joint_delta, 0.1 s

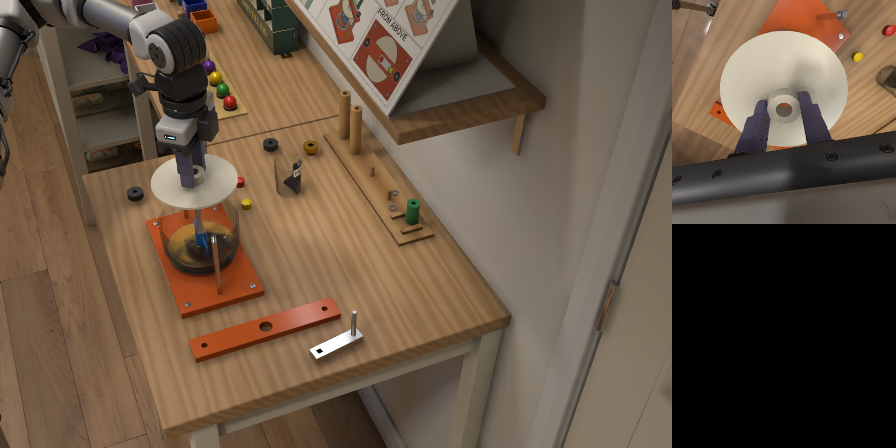R joints -70 101 72 134 70 95 -27, 565 3 193, 1 0 -100, 64 77 0, 32. Torso joints 664. Base. Camera 344 -1037 1028, 30 68 -67, 92 -40 2

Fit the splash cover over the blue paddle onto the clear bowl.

R499491522509522489497468 B500500500
